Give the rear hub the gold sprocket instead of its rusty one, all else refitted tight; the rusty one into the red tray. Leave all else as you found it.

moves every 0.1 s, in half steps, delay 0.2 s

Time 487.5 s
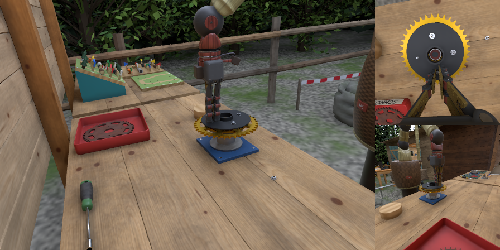C524 R515577434500600500526500403007e599442443

hold
R504496500499550502500
R504496502497600501500
R504496502497628501500
R504496502498630499500
R504496500498628499500
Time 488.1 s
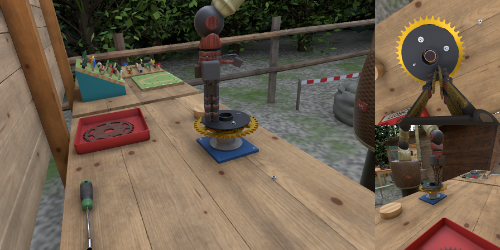C524 R516577434500600500473500404007e599442443

R504496500497628501500
R504496500499630502500
R503496499499630502500
R503496499499628502500
R503496499497628501500
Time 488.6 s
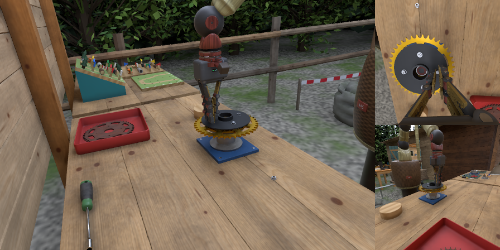C524 R516577434500600500402500482007e599442442

R502496501497630501500
R502496501497630501500
R502496501499628502500
R502496501500620500512
R502496501500580500500
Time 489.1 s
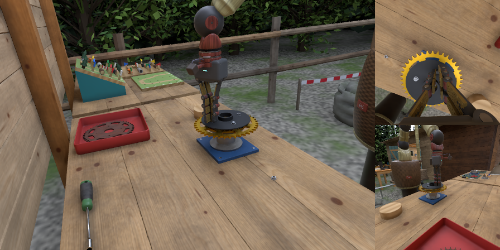C524 R516577433500600500440500580007e599442442

hold
R503496504499506502500
hold
Re496524500
hold
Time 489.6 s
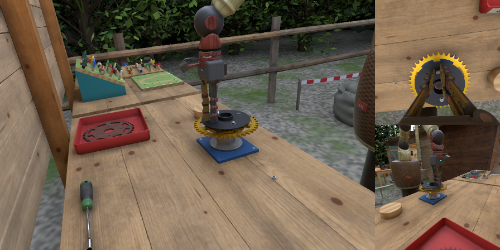C524 R516577433500600500472500596019e599442442

hold
R502496501500492500500
R504496502500450500500
R504496502500404500500
R503496504500378500500
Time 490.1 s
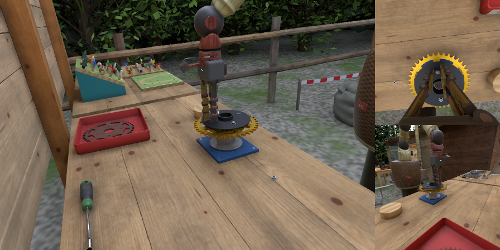C524 R515577433500600500460500592019e599443442

R503496504500372500500
R503496504502372501500
R504496502502370501500
R502496501503370499500
R502496501501370498500
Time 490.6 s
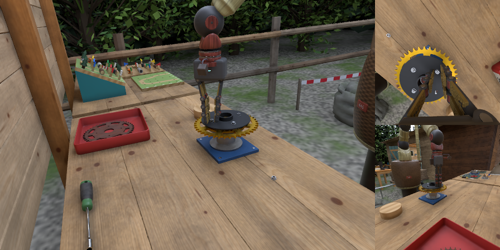C524 R516577434500600500400500508019e600443443

R502498501500372500500
R504498502500372500500
R504496502500372500500
R504494502502370501488
R501496503502370501500
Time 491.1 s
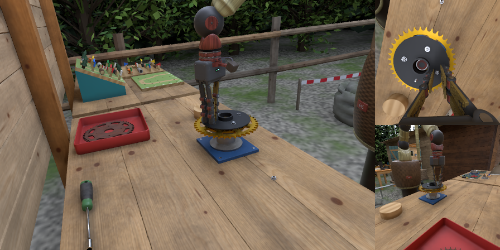C524 R516577433500600500449500414019e599443443

R502496501503380499481
R501496503501422498500
R504496502500466500500
hold
hold
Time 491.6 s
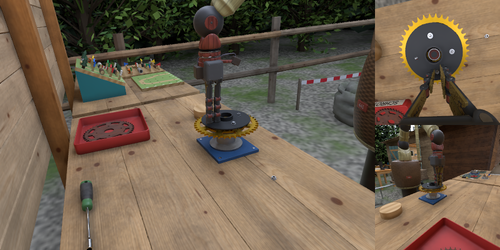C524 R515577434500600500526500403009e599443443

hold
hold
hold
R504496502498550499500
R504496502498600499500
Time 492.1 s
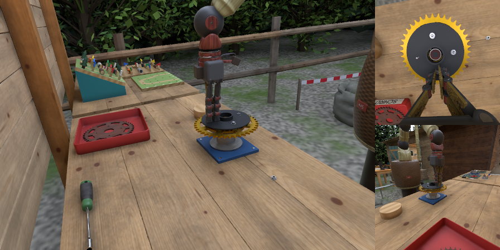C524 R515577434500600500526500404007e599443442

R504496502497628501500
R504496502499630502500
R504496500499630502500
R504496500497628501500
R504496500497628501500
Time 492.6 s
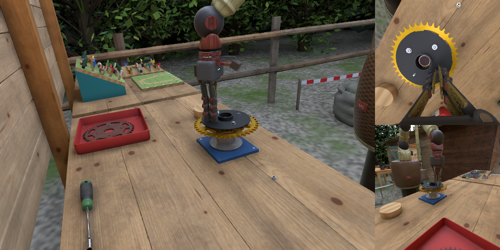C524 R516577434500600500443500418007e599443443

R503496499497628501500
R503496499498630499500
R503496499499630502500
R502496501499630502500
R502496501499628502500
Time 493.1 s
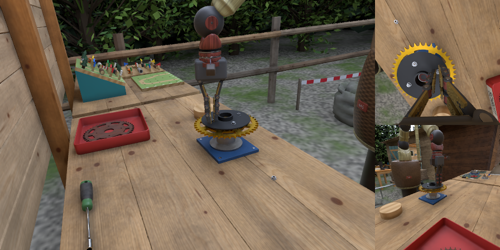C524 R516577433500600500403500526007e599443442

R502496501497628501500
R502496501497620501512
R502496501497580501500
R501496503500534500500
hold
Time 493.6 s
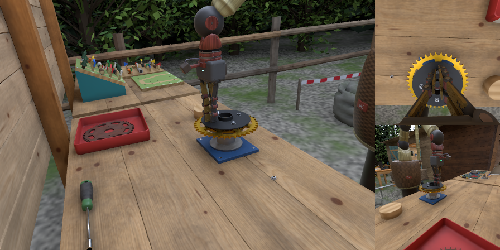C524 R516577433500600500465500594007e599443442

R503496504500500500500
R504496502
hold
hold
R504496502500492500500
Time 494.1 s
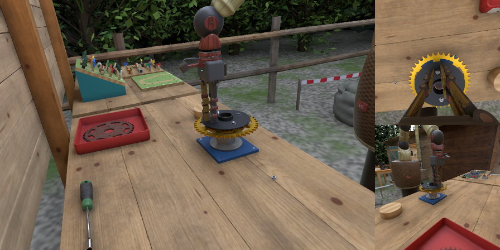C524 R516577433500600500471500596019e599443442

R503496504500450500500
R503496504500404500500
R501496503500378500500
R502496501500372500500
R504496502500372500500
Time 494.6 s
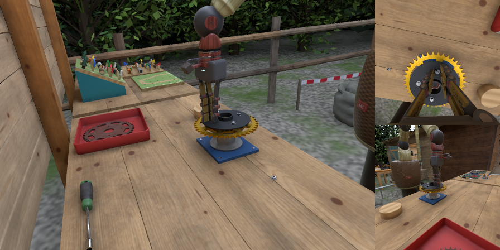C524 R516577434500600500426500568019e599443443

R504496502502370501500
R504496502502370501500
R502496501500370500500
R503498504500372500500
R503498504500372500500
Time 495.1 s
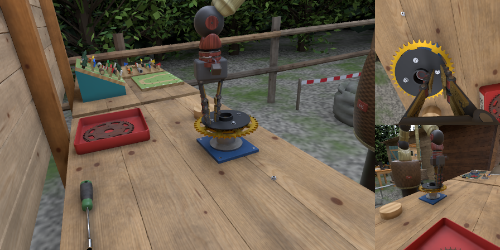C524 R516577433500600500407500464019e599443442

R504496502502372501500
R502496501502372501488
R502496501503370499500
R503496504501378498481
R501496503500420500500
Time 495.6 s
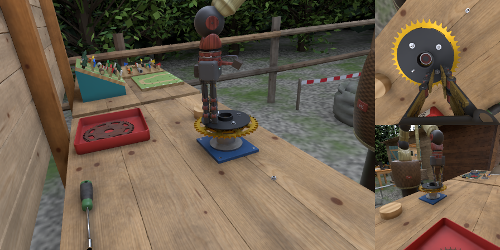C524 R516577433499600500480500402019e599442443

hold
R504496502500494500500
hold
hold
hold
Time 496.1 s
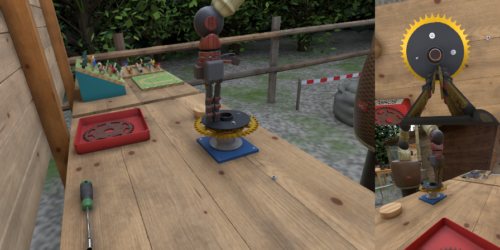C524 R515577434500600500527500404007e599443443

hold
R504496502500550500500
R504496502499600502500
R504496502497628501500
R504496502497628501500
R504496502497628501500
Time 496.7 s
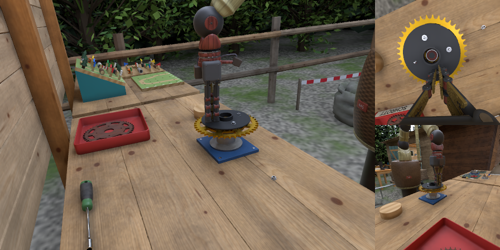C524 R516577434500600500484500401007e599443443

R504496500499630502500
R504496500499630502500
R503496499497630501500
R503496499497628501500
R502496501497628501500
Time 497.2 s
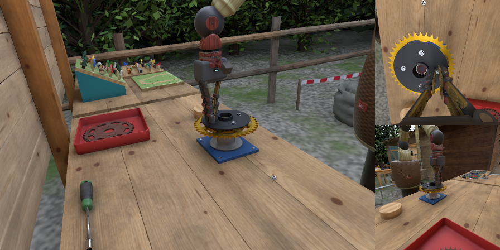C524 R516577434500600500404500471007e599443442

R502496501500628500500
R502496501499630502500
R502496501499630502500
R502496501497622501512
R502496501498580499500
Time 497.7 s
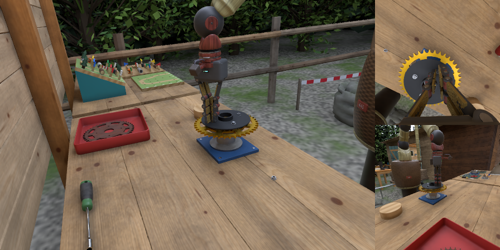C524 R516578433500600500431500573007e599443442

hold
R503496504
hold
hold
hold
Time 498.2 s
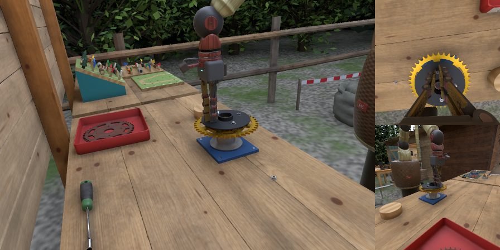C524 R516577433500600500471500596015e599443443

hold
R502496501500492500500
R502496501500452500500
R503496504502406501500
R503496504502378501500
R504496502500372500500
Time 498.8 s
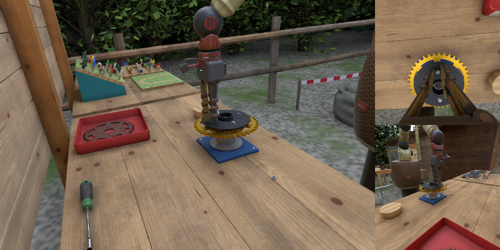C524 R515578433500600500452500588019e599443442

R504496502500370500500
R504496502500370500500
R503496504500370500500
R502496501500372500500
R502496501500372500500
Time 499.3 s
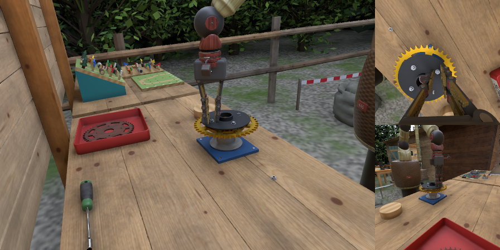C524 R516577434500600500400500496019e599443443

R502496501502372501500
R503496504502370501500
R504496502501370498488
R504496502501372498500
R504498502500380500481
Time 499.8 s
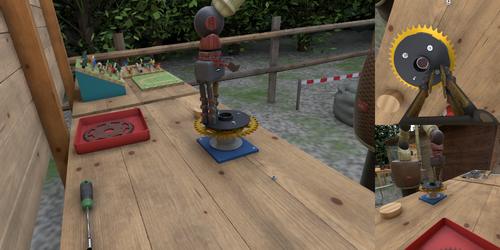C524 R516577434500600500459500409019e599443443

R503496504500420500500
R503496504500466500500
hold
hold
hold
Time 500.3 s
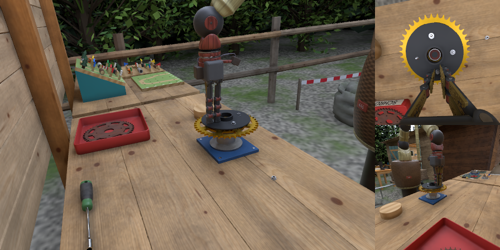C524 R516578434500600500526500404009e599443443

hold
hold
R504496500500550500500
R504496502499598502500
R504496502499626502500
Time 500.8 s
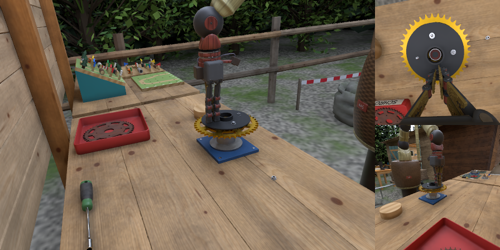C524 R515578434500600500525500403007e599443443

R504496502497630501500
R504496502497630501500
R504496500497630501500
R503496499497628501500
R503496499497628501500
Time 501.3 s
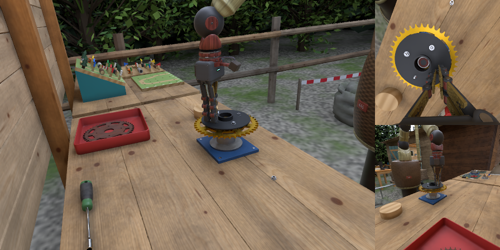C524 R516578434500600500426500432007e599443443

R503496499497628501500
R502496501500630500500
R502496501500630500500
R502496501499630502500
R502496501499628502500
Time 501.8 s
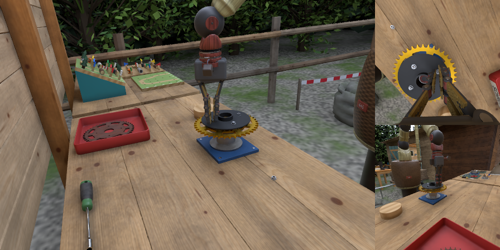C524 R516578433500600500407500536007e599443442

R502496501499620502512
R502496501497580501500
Re495522502
R503496504500506500500
hold
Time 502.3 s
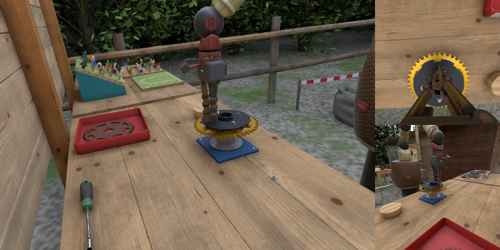C524 R516578433500600500471500596007e599443443

hold
hold
hold
hold
hold
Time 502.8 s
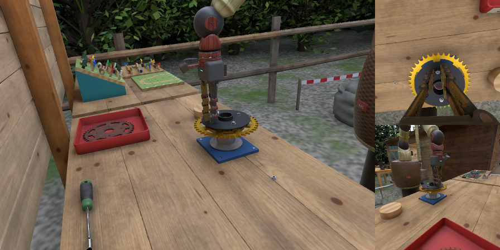C524 R516578433500600500471500596019e599443442

R502496501500494500500
R502496501500462500500
R501496503500428500500
R503496504500406500500
R503496504500402500488
R504496502500402500500
R504496502500408500481
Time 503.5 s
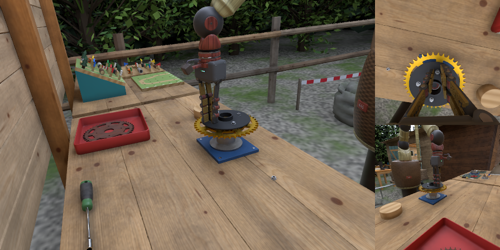C524 R515578434500600500429500570019e599443443

R504496502500440500500
R504496502500474500500
hold
hold
hold
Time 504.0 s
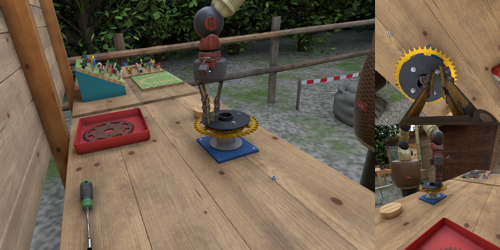C524 R516578434500600500403500525008e599443443

hold
hold
R501520503
R502538501499506502500
R502542501499538502500
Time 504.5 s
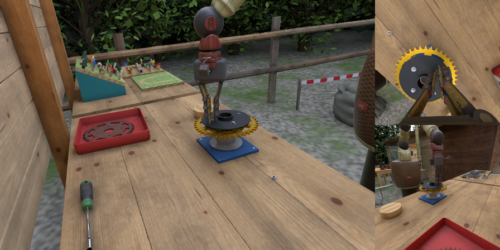C524 R516578434500600500403500525007e599443443

R502542501500572500500
R502542501499594497500
R502542501498598499500
R502542501500598500500
R504538502500592500500
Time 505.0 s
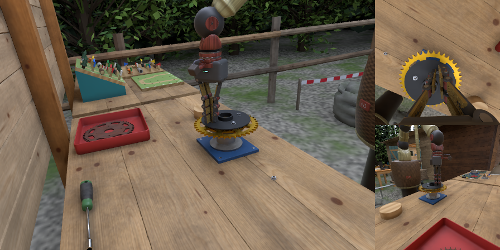C524 R516578433500600500431500573008e598446442

R504520502500562500500
R505500503499528502500
R505496503
hold
hold
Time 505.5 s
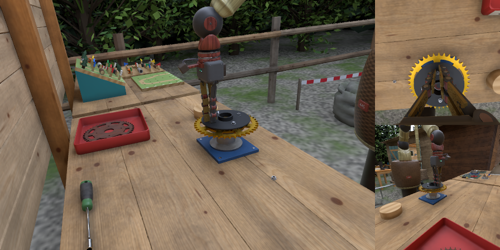C524 R515578433501600500468500595009e599444442

R505496503499500502510
hold
hold
hold
hold
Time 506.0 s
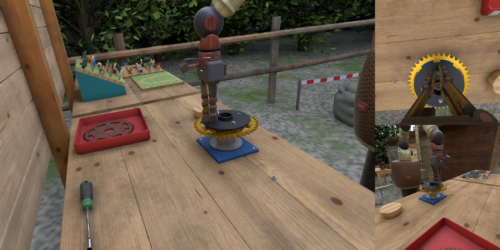C524 R515578433500600499468500595009e599443443

hold
hold
hold
R502494501
R504488502
R504484502
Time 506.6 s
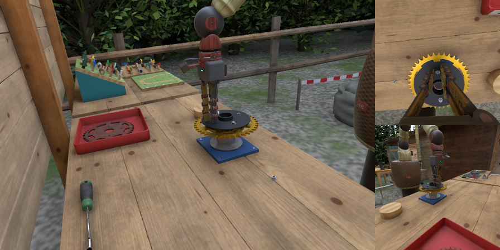C524 R516578433500600500468500595019e599443443

R504486502
R504480500500500500503
R507464495500498500500
R521456479500488500500
R543466456500474500500
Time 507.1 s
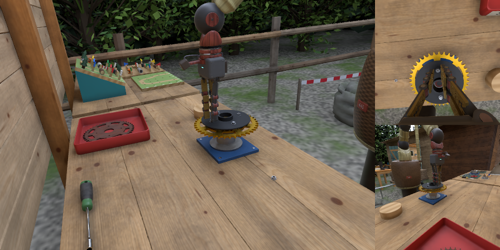C524 R516573433500600500468500595019e601440442

R563484435501462498500
R571492421501454498500
R574496416500450500500
R576496417500450500500
R578498418500450500500
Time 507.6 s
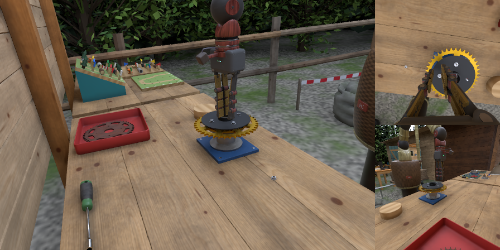C524 R530569417500600500440500580022e609431434

R578496418498450499500
R577502419499452497500
R572512419498454499500
R561536434498462499500
R541564457498474499500
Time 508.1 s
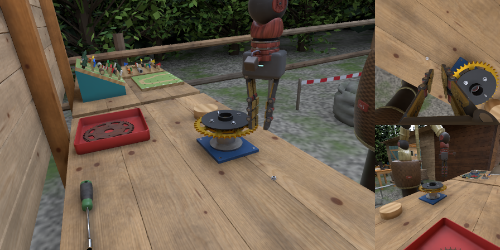C524 R548570396499600500412499548022e618426423

R519578483
R506580496498496499500
R501566503
R503554504
R504540502
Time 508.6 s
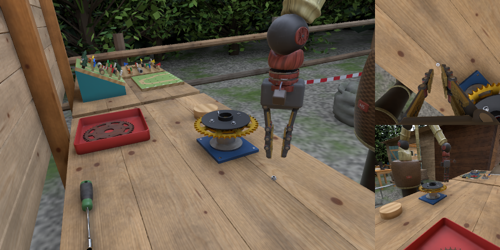C524 R553588390500600500407500537022e614436417

R504530502
R502516501
hold
hold
R503496504
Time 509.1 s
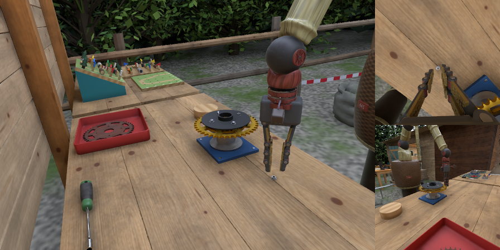C524 R554596390500600500407500537022e612441416

hold
hold
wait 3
R502512501
R502526501
R504534502
